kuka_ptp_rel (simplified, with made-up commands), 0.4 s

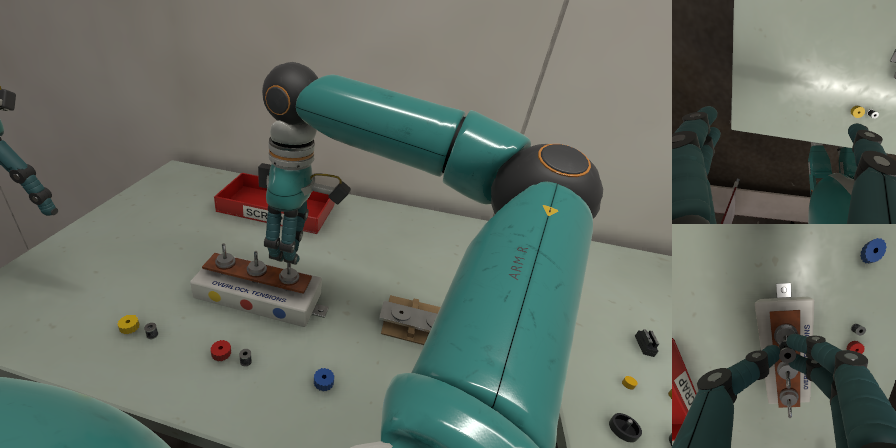R joints 128 56 -75 99 106 -95 -100, 499 -80 112, 0 1 -100, -99 12 0, 6, tips 0 -12 145, 12 11 146, -12 11 147. L joints 151 98 -96 113 -64 100 -44, 430 318 180, 0 0 -100, 0 -100 0, 126, tips 0 75 145, 12 -74 147, -12 -74 147. Torso joints 341. Base. Camera 23 -199 482, 83 9 -55, 15 -99 6

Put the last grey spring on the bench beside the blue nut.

R: PTP_REL {A1 2.29, A2 5.36, A3 1.02, A4 9.81, A5 4.10, A6 0.01, A7 5.41}
R: GRIP(0.0)
